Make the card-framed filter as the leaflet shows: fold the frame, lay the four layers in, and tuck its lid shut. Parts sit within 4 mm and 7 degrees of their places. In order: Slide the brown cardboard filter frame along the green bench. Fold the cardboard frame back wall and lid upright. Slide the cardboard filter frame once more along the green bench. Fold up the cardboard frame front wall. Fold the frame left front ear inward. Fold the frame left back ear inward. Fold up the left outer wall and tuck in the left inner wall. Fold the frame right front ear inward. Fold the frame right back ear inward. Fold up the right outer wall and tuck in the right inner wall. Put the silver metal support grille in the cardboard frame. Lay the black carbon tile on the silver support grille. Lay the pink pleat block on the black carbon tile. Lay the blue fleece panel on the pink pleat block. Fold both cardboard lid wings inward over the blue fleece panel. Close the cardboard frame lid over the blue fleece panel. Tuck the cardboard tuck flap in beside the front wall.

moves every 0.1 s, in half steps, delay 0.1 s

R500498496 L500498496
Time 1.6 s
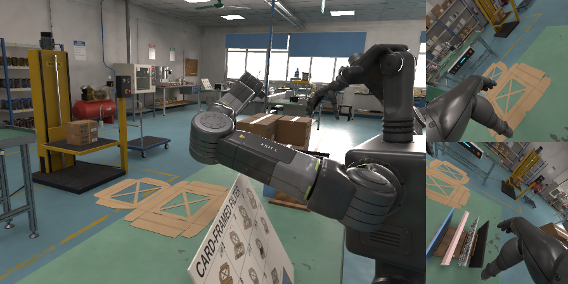C513 R612539548500600500425500567096t515488623i521606624m504606625r487607622l472604602e690541534 L511560502500600500575500433096t515512623i521394624m504394625r487393622l472396602e500537415

R500492496 L500494496
R502482496e496494502 L502482496e506482496
R504468494e494484504 L502468496e510462494
R504458494502500502500e494474504 L504454496502500502500e514448490
R502446494e494462502 L502444496e516440490
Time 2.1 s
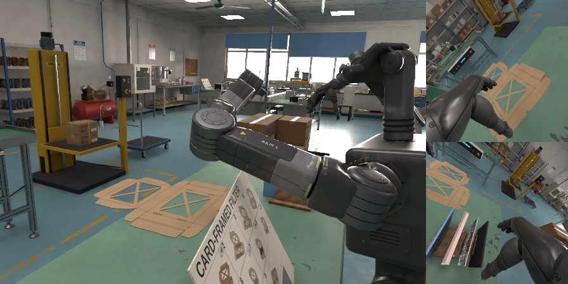C513 R612536548500600500425500567096t515488623i521606624m504606625r487607622l472604602e689539534 L511557501500600500575500433096t515512623i521394624m504394625r487393622l472396602e501534415

R500448496e492458502 L502446496e514444492
R500446498e492456502 L500448496e514446494
R498450498e496454500 L500452498e514444494
R500448498e498452498 L498450498e514442494
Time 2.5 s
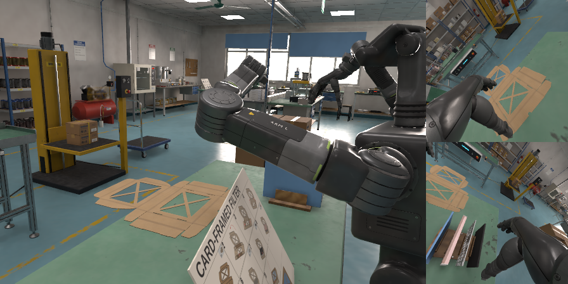C513 R612525548499600500425499567096t515488623i521606624m504606625r487607622l472604602e687529535 L512545501499600500575501433096t515512623i521394624m504394625r487393622l472396602e505520413

R500450496e500452498 L500450496e512444494
R500446496e496450498 L500446496e512442494
R498448496e496452498 L500450498e512446496
R498454498e496460500 L498456498e510452498
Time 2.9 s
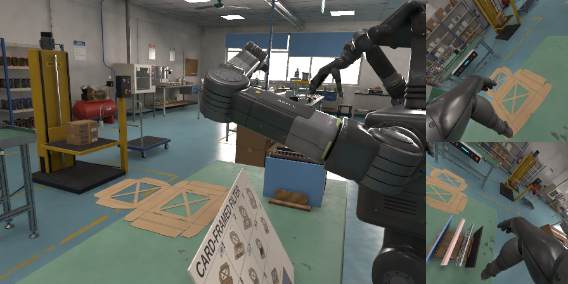C513 R612515548499600500425499567096t515488623i521606624m504606625r487607622l472604602e687520534 L512536501499600500575501433096t515512623i521394624m504394625r487393622l472396602e507509411

R498458498e498462500 L498458498e508456498
R500454498e496458500 L498454498e508450496
R500452498500500498500e496458500 L498452498e508448498
R500452498e494460502 L500454496e508450498
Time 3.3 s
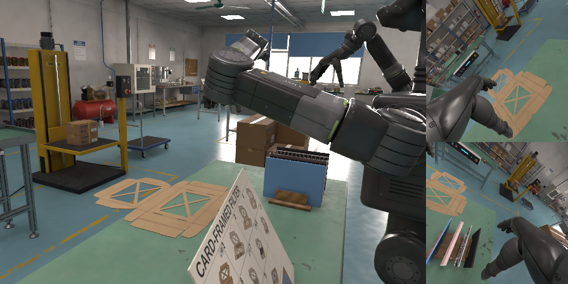C513 R612508548499600500425499567096t515488623i521606624m504606625r487607622l472604602e686514534 L511529502499600500575501433096t515512623i521394624m504394625r487393622l472396602e508502411

R498456498e494464502 L500458496e506456500
R498458496e494466502 L500460498500500498500e504456500
R498458496e494466502 L498458498e504454500
R500458496e494468502 L498460498e504454500
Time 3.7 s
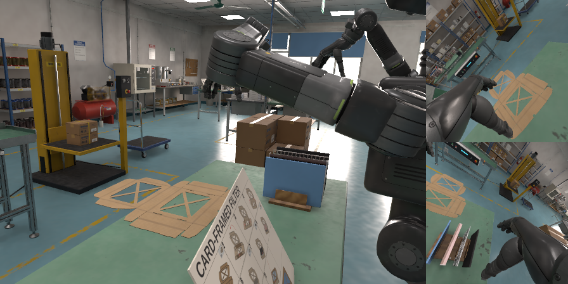C513 R612499548500600500425500567096t515488623i521606624m504606625r487607622l472604602e684507535 L511520502500600500575500433096t515512623i521394624m504394625r487393622l472396602e509493410

R500466498e496474502 L500468496e502460498
R500478498e496486504 L500480496e500472500
Re494498504
R500498496
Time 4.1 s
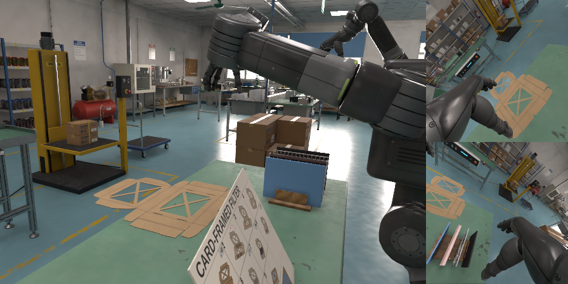C513 R612493548500600500425500567096t515488623i521606624m504606625r487607622l472604602e683501535 L511514502500600500575500433096t515512623i521394624m504394625r487393622l472396602e509485410

hold
hold
hold
hold
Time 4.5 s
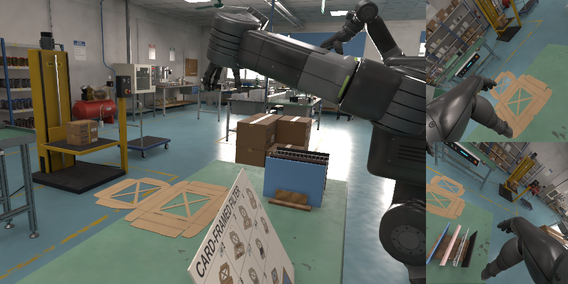C513 R612493548500600500425500567096t515488623i521606624m504606625r487607622l472604602e683502536 L511514502500600500575500433096t515512623i521394624m504394625r487393622l472396602e509485410

L502498496
L506500498502500496500
L514504500504500490500
L520508502508500482500e496504496
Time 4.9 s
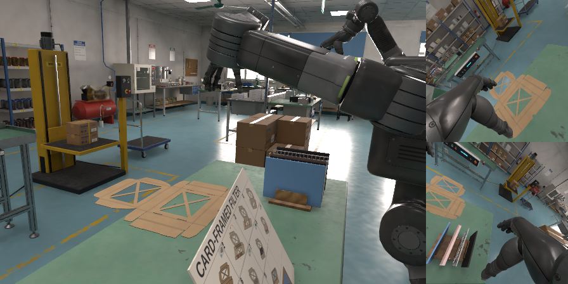C513 R612493548500600500425500567096t515488623i521606624m504606625r487607622l472604602e683502536 L512515502503600501575499433096t515512623i521394624m504394625r487393622l472396602e509486410

L528510504510500476500e496500492
L536512504512500468500e494502490
L548510506514498462500e492510488
L554510506516496454500e488518484
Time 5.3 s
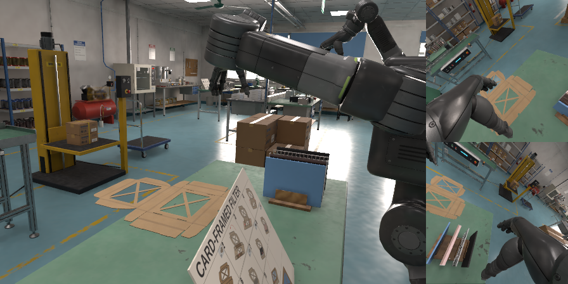C513 R612493548500600500425500567096t515488623i521606624m504606625r487607622l472604602e683502536 L520518504523597509574489433096t515512623i521394624m504394625r487393622l472396602e508486408

L560506504516494446500e488516484
L566500502516492438500e486518480
L570488502516488432500e486520478
L574478500516484424500e484526474
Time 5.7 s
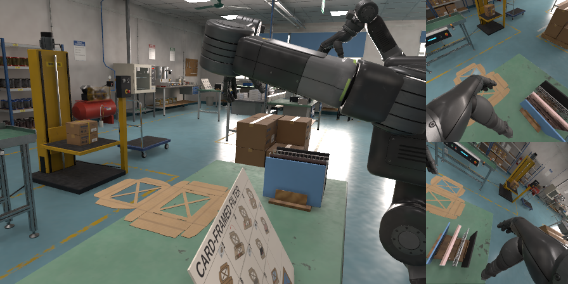C513 R612493548500600500425500567096t515488623i521606624m504606625r487607622l472604602e683502536 L534517506557580521569468435096t515512623i521394624m504394625r487393622l472396602e505490404

L572468498514480416500e484526470
L566456496512478408500e484524468
L554444494508474402500e484528466
L540432492502472396500e486526468
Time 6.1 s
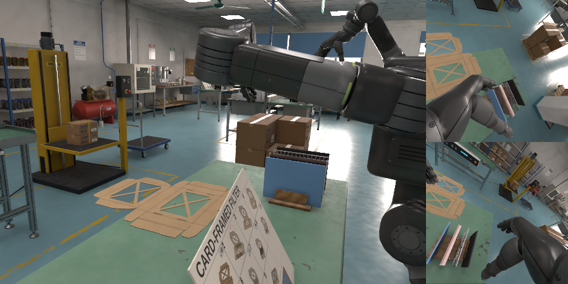C513 R612493548500600500425500567096t515488623i521606624m504606625r487607622l472604602e683502536 L547510507585540535553441439096t515512623i521394624m504394625r487393622l472396602e503493399

L522424492498470390500e486528462
L500418492494466382500e486530458
L476418490488464380500e488530460
L450418488486464374500e488530452
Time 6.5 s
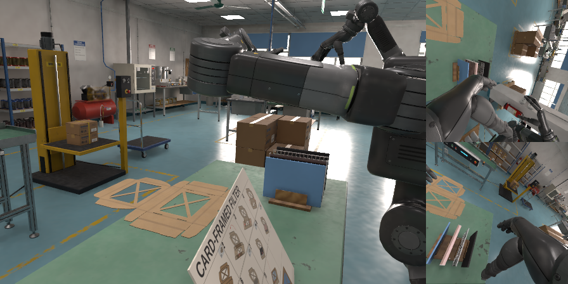C513 R612493548500600500425500567096t515488623i521606624m504606625r487607622l472604602e683502536 L550493507581476554510415448096t515512623i521394624m504394625r487393622l472396602e500498392

L424424486484462372500e490526448
L400432480484460370500e492522444
L380444472484458368500e494518438
L362454458486454368500
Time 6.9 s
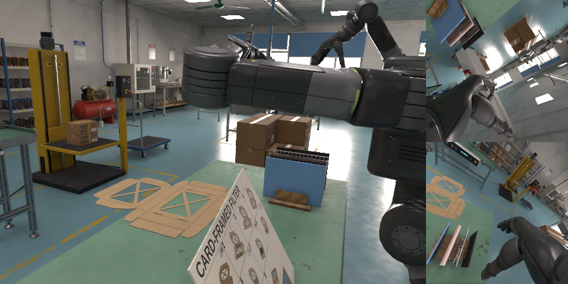C513 R612493548500600500425500567096t515488623i521606624m504606625r487607622l472604602e683502536 L529476504512435575446433450096t515512623i521394624m504394625r487393622l472396602e498504380

L354466444488452374500
L354480426492452378500
L364492410494450386500
L380510396496450392500e510496424
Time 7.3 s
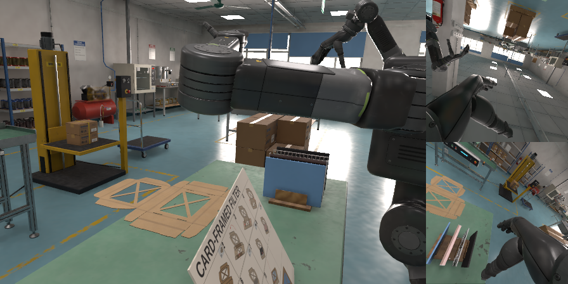C513 R612493548500600500425500567096t515488623i521606624m504606625r487607622l472604602e683502536 L498473492441460570429484432096t515512623i521394624m504394625r487393622l472396602e499503366

L396522384496448398500
L418536376496448404500
L438548368494450410500
L462556366494450414500
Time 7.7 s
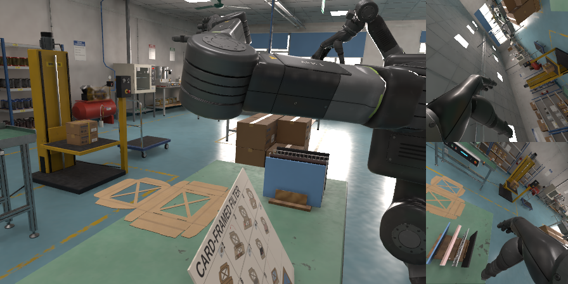C513 R612493548500600500425500567096t515488623i521606624m504606625r487607622l472604602e684501535 L481480471412506548454518413096t515512623i521394624m504394625r487393622l472396602e501502355

L482562366492452420500
L500566366490452424500
L516568370488454430500
L530566374488456436500
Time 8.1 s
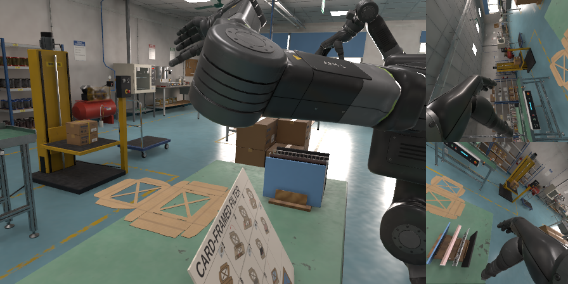C513 R612493548500600500425500567096t515488623i521606624m504606625r487607622l472604602e684501535 L479496441421559515501527404096t515512623i521394624m504394625r487393622l472396602e508502338

L542562378486458440500
L548556384484460448500
L552550390482462452500
L556546396482466458500
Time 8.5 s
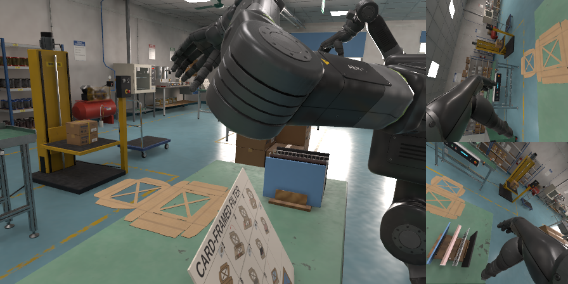C513 R612493548500600500425500567096t515488623i521606624m504606625r487607622l472604602e684501536 L489509417447584490535511407096t515512623i521394624m504394625r487393622l472396602e514503328

L556540406482470462500
L552532414482472468500
L548526424484476472500
L542520434484480478500
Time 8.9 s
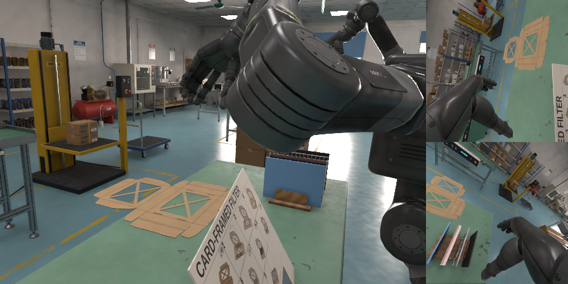C513 R612493548500600500425500567096t515488623i521606624m504606625r487607622l472604602e684501536 L501517399470592473552492415096t515512623i521394624m504394625r487393622l472396602e519504321

L536516446486484482500
L530512458488486486500
L524508468492488488500
L516504478494492492500
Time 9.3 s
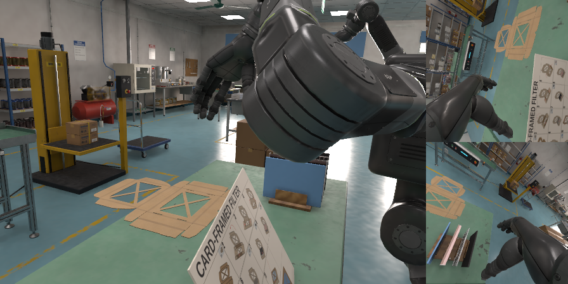C513 R612493548500600500425500567096t515488623i521606624m504606625r487607622l472604602e684501536 L507519390482592464558481421096t515512623i521394624m504394625r487393622l472396602e521505319

L508502486496496496500
hold
hold
hold
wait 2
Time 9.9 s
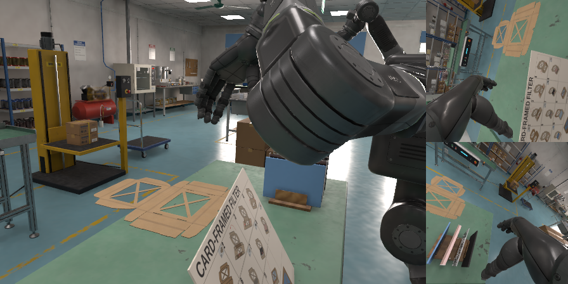C513 R612493548500600500425500567096t515488623i521606624m504606625r487607622l472604602e684501536 L509520387485591462560478423096t515512623i521394624m504394625r487393622l472396602e522505318

hold
L498498502
hold
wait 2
B501500501
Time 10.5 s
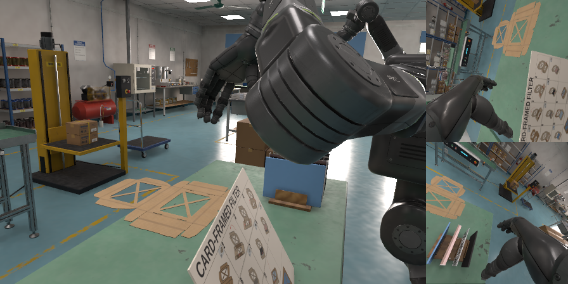C513 R612493548500600500425500567096t515488623i521606624m504606625r487607622l472604602e684501536 L509520387485591462560478423096t515512623i521394624m504394625r487393622l472396602e522505318

B508499509
B521497521
B536496535
L490502512498500498500 B547495547
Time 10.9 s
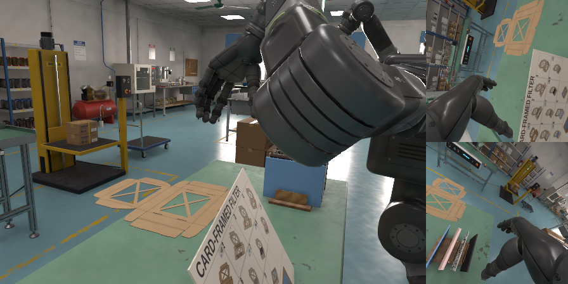C513 R601492551499600501422499562096t515488623i521606624m504606625r487607622l472604602e671501545 L507519386487591462564478426096t515512623i521394624m504394625r487393622l472396602e522505319

B554494554
B556494555
B555495554
B549495549
